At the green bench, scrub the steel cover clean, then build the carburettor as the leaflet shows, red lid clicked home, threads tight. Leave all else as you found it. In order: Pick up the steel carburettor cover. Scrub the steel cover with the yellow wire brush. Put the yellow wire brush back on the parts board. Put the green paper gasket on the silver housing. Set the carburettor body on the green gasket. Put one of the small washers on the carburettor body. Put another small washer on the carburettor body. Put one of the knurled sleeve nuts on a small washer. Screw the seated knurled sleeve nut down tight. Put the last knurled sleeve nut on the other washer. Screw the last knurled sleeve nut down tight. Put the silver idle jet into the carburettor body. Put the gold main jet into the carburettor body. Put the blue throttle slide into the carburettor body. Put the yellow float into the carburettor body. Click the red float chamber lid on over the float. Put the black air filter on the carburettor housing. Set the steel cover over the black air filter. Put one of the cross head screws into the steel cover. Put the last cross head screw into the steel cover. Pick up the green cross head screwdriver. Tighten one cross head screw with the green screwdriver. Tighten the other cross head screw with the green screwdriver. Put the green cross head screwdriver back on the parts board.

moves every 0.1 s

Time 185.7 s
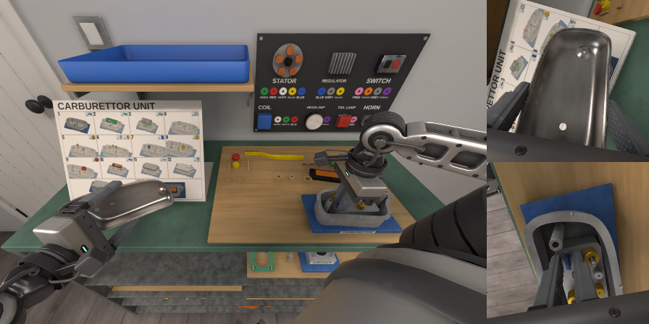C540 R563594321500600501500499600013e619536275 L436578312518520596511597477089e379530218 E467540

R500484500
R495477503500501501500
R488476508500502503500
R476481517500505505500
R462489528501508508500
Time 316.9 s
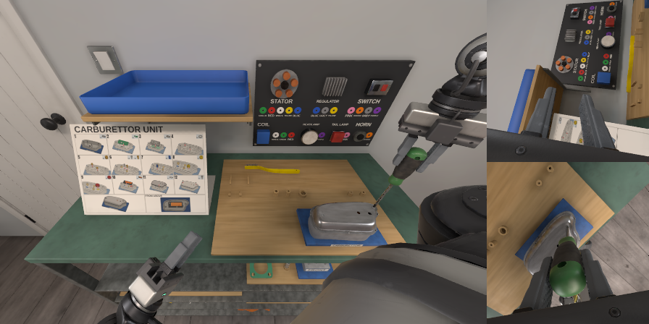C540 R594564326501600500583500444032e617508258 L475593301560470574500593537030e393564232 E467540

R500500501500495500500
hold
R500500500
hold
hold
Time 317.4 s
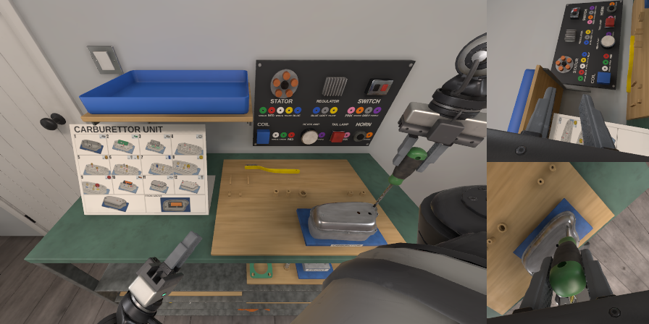C540 R593564326501600500585500447032e617508258 L475593301560470574500593537030e393564232 E467540

R501490502
R502482507
R504488524501502501500
R506501541499506503500
R502517549491517509500e499515558
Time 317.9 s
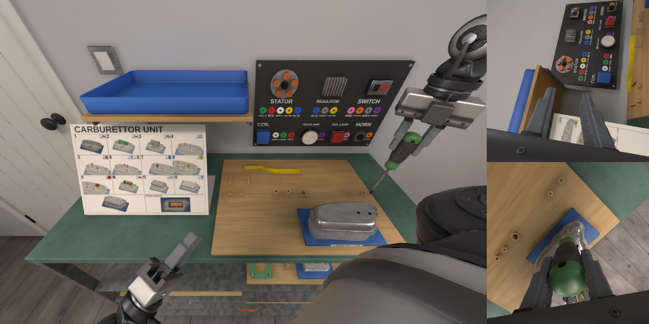C540 R595561338497600498581501442032e617508267 L475593301560470574500593537030e393564232 E467540

R495530548483528516500e495525567
R490538546480534522500e490532564
R488540545482535524500
R487541545486535525500
R486540545489534526500
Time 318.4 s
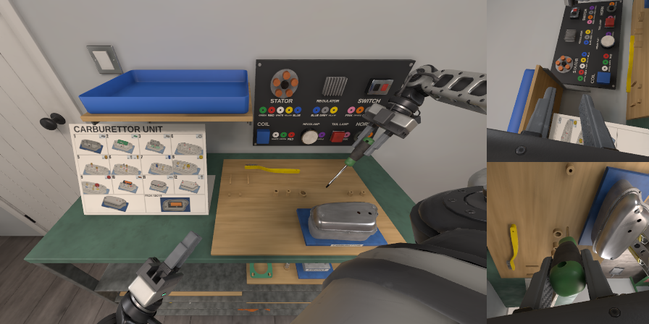C540 R590579360454587483538501408032e611524298 L475593301560470574500593537030e393564232 E467540

R487539544493533525500
R489538540496530522500
R495534526499519513500
R500529511500508504500
R507525503501503494500
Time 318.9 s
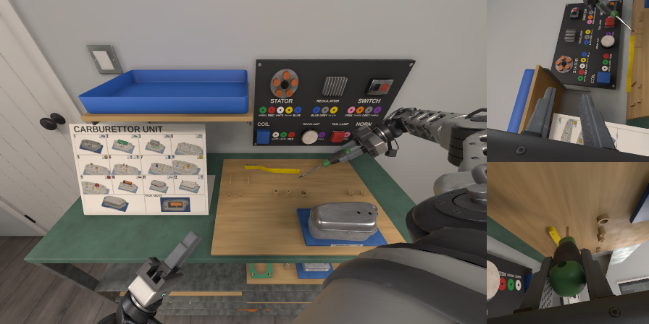C540 R586599376427568502497500400032e602539311 L475593301560470574500593537030e393564232 E467540

R514524500500501487500
R518526500500500481500
R517527500499500480500
R516527499499500480500
R515527499499500480500
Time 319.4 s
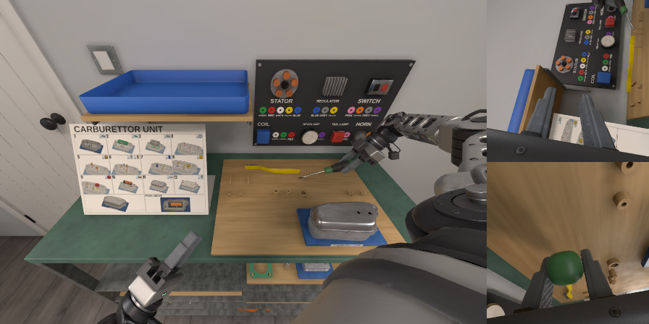C540 R594611376448585502496500400032e602538311 L475593301560470574500593537030e393564232 E467540

R512528500499500481500
R510527500499500482500
R508524500500499483500
R506519500500499486500
R503512500500500491500
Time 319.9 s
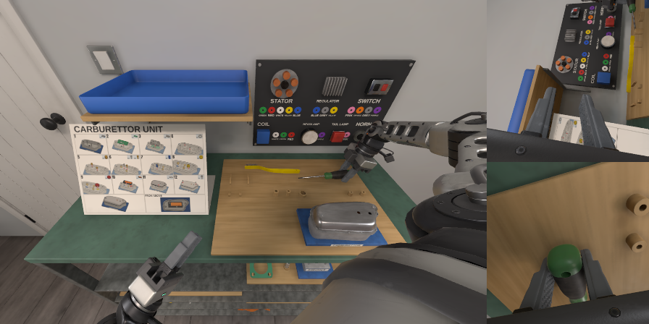C540 R599624376476597501497500400032e602539311 L475593301560470574500593537030e393564232 E467540

R502507500
hold
R501502500500500498500
hold
hold
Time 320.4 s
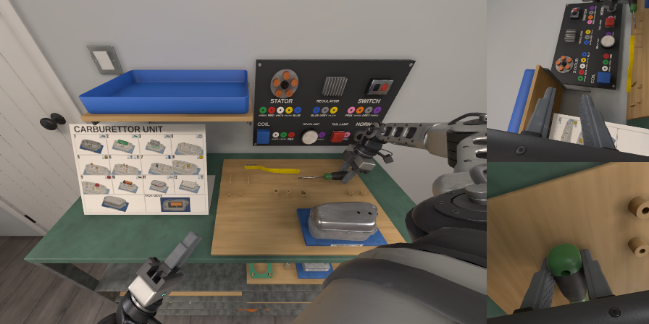C540 R599625376478598501497501400031e601540311 L475593301560470574500593537030e393564232 E467540

R500501500499500498513
hold
hold
hold
R500498500
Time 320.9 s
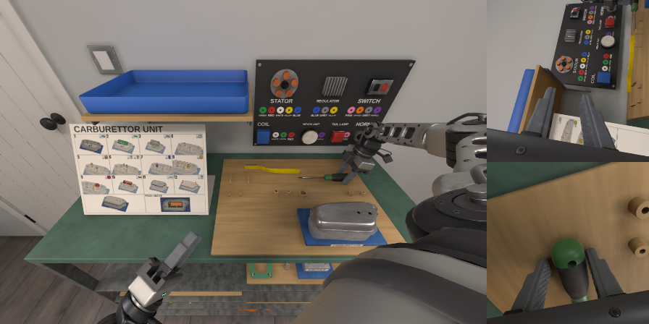C540 R599625376480598500497500400044e601540311 L475593301560470574500593537030e393564232 E467540

R500490500
R500479500
R501466500
R500459500
R500463500
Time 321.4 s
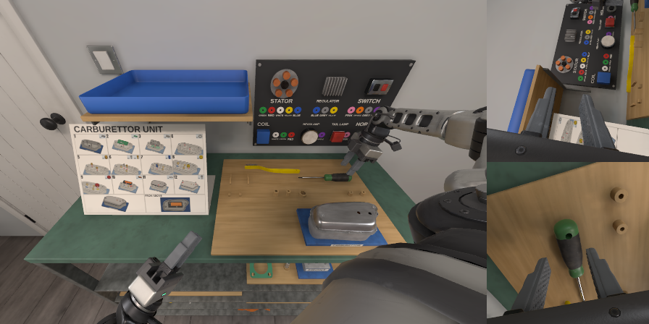C540 R599610376480598501497500400044e605534308 L475593301560470574500593537030e393564232 E467540

R500474500
R500487500
R500496500
hold
hold
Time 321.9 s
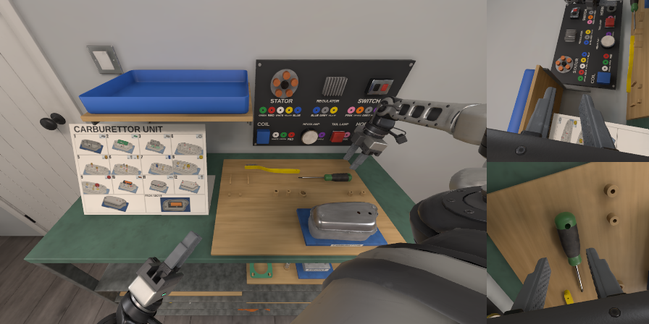C540 R599605376480598501497500400044e606532306 L475593301560470574500593537030e393564232 E467540

hold
hold
hold
hold
hold
